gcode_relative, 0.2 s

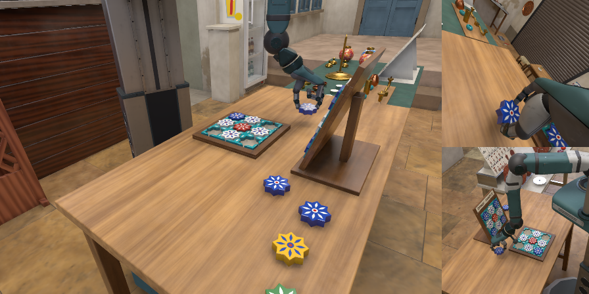R 355 391 67, 2 1 -100, 62 78 2, 29, tips 15 16 124, 16 76 126, 7 44 66. Base. Camera 954 -259 392, -77 41 -49, 48 87 -4

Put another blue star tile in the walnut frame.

G91 G1 X-7.4 Y-41.9 Z-0.2 A-0.7 B-0.9 C-0.8 S14.1
